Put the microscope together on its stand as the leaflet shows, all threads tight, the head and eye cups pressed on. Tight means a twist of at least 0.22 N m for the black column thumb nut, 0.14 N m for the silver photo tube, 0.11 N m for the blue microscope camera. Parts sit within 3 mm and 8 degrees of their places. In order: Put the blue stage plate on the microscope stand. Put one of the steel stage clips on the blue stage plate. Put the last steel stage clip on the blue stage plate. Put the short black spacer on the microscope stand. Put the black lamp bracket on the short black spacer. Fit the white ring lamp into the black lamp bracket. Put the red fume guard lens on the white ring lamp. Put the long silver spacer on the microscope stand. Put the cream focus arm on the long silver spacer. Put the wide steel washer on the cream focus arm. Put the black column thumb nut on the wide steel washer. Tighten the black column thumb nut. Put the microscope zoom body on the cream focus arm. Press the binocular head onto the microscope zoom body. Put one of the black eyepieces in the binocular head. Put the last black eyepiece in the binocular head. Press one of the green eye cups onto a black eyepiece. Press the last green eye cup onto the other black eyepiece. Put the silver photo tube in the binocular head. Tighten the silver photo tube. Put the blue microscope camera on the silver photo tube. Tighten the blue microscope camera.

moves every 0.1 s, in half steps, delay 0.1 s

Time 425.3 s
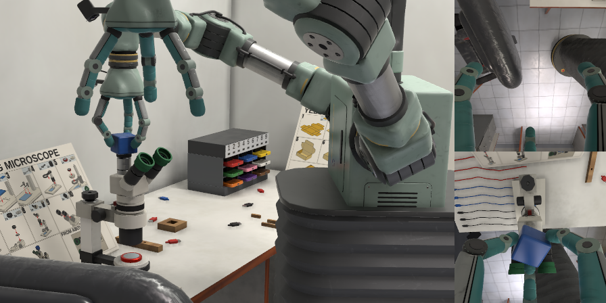C512 R448573617499600501593500537045t500472647i530517646m474514647e492521672 L476533482501600500499500600142t500582647i571459647m429459647e538504468

R503498503497626501500
R504498501499626502500
R504496501500626500500
R506496502500628500500
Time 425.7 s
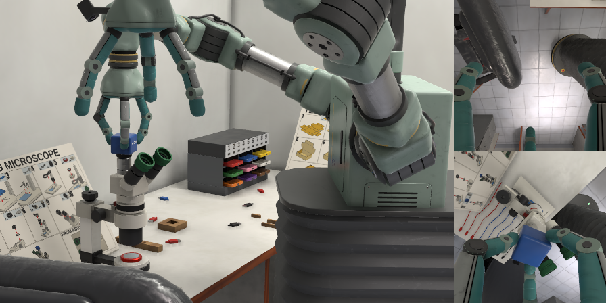C512 R448573617499600501592501461045t500473646i530517646m474514647e491523673 L476533482501600500499500600142t500582647i571459647m429459647e538504468

R506496502497626501500i493498498m509497497
R506496502497626501500e488526497
R504498501499626502500
R504498501500628500500
